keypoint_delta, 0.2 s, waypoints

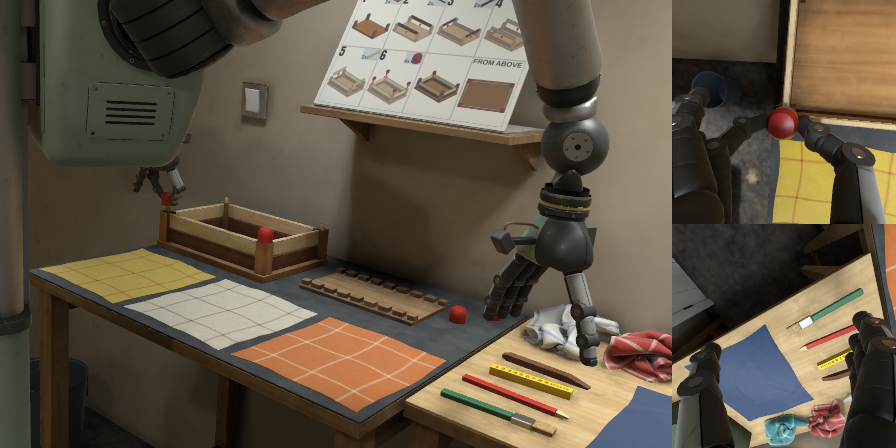R 290 312 825, 0 100 0, -47 0 88, 126, tips 0 -75 145, 23 74 147, 0 74 147, -23 74 147. L -357 357 1589, 12 92 36, 79 13 -60, 24, tips 0 20 144, 23 -78 145, 0 -21 146, -23 -89 140. Base. Camera 480, 2 24 97, 100 -9 0

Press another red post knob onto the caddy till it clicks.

R500500500500500500500500500 L500503501487498508511502491t500470485i500500500m500546472r500500500 B500500500
